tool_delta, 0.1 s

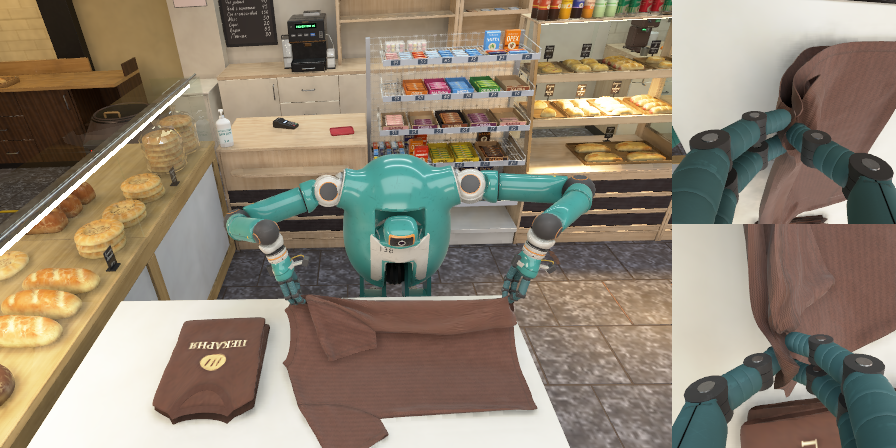R -159 891 999, 30 95 -11, -6 -10 -99, 0, tips 0 -6 146, 12 9 148, -12 6 147. L 455 894 972, -30 95 -10, -2 -11 -99, 0, tips 0 10 145, 12 -3 146, -12 -3 148. Base. Camera 1910, -3 54 84, 100 5 0

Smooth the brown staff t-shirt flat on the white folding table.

R492472521504498501501t500529482i500475487m500477488 L507470520505503500500t500487494i500509496m500513493 B500500500
